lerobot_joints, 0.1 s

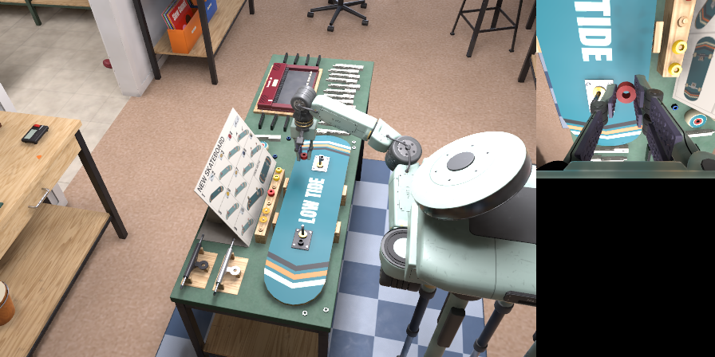R joints 91 108 -79 76 -74 104 -101, 587 -441 151, 0 0 -100, 100 0 0, 22. Torso joints 600. Base. Camera 336 786 1346, 21 -66 -72, -97 -24 -7
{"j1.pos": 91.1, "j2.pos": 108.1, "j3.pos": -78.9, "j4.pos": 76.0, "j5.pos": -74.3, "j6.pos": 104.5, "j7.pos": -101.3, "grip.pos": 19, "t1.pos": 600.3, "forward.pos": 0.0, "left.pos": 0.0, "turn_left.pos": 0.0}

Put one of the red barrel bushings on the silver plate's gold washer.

{"j1.pos": 94.9, "j2.pos": 107.8, "j3.pos": -78.7, "j4.pos": 74.0, "j5.pos": -75.3, "j6.pos": 105.3, "j7.pos": -107.0, "grip.pos": 10, "t1.pos": 600.3, "forward.pos": 0.0, "left.pos": 0.0, "turn_left.pos": 0.0}
